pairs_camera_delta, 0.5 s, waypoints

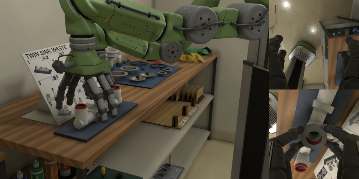R -137 22 1215, 0 95 31, -100 -3 8, 40, tips 19 -28 146, 18 28 146, -18 28 146, -18 -28 146. L -121 48 767, 0 95 31, -82 -18 54, 126, tips 18 74 147, 18 -74 147, -18 -74 147, -18 74 147. Base. Camera 492, 0 -95 -31

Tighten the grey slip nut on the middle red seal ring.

R: position x=+0 y=+0 z=+0 rotation rx=+0.1 ry=-17.6 rz=-5.7 grip=+11 thumb thumb_x=+0 thumb_y=-7 thumb_z=+0 index index_x=+0 index_y=+7 index_z=+0 middle middle_x=+0 middle_y=+7 middle_z=+0 ring ring_x=+0 ring_y=-7 ring_z=+0 | L: position x=+0 y=+0 z=+0 | base forward=+0 left=+0 turn_left=+0.0
